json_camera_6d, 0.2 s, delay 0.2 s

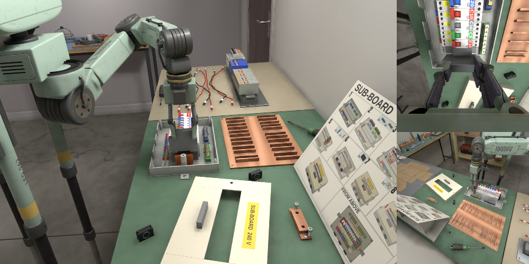R -41 -3 889, 6 88 46, 100 -7 0, 43. Base. Camera 527, -6 -88 -47
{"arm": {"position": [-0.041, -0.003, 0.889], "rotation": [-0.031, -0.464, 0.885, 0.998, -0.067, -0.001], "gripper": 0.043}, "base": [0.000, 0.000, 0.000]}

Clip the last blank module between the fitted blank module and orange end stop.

{"arm": {"position": [-0.041, -0.001, 0.894], "rotation": [-0.030, -0.464, 0.885, 0.998, -0.067, -0.002], "gripper": 0.034}, "base": [0.000, 0.000, 0.000]}
